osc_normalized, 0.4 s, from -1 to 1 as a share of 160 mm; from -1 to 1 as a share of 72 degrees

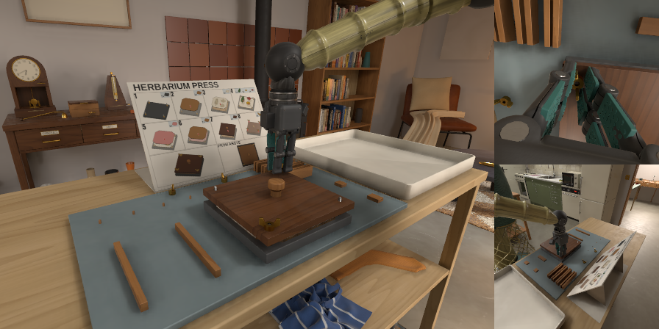R 735 -388 908, 0 -1 -100, -76 66 0, 15. Base. Camera 539 235 1140, 39 -86 -34, -91 -42 1

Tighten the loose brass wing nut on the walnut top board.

[-0.004, -0.005, 0.000, 0.004, 0.008, 0.595, 0.25, 0.000, 0.000, 0.000]
